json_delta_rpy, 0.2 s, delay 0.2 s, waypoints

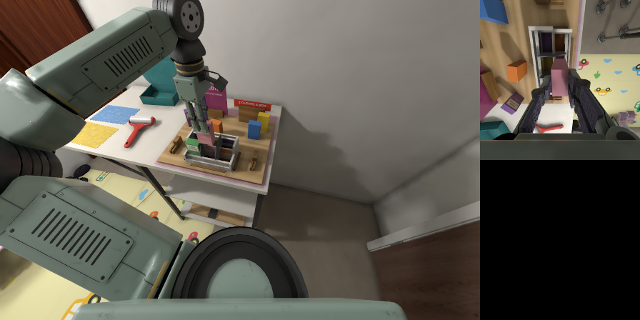R 629 111 196, 0 0 -100, -97 26 0, 27. Base. Camera 232 0 502, 63 0 -78, 0 -100 0

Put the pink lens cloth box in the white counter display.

{"arm": {"position": {"x": 0.3, "y": -0.2, "z": -70.3}, "rotation": {"roll": -0.3, "pitch": 0.0, "yaw": -0.4}, "grip": 0.21}, "base": {"forward": -0.1, "left": -0.1, "turn_left": 0.0}}
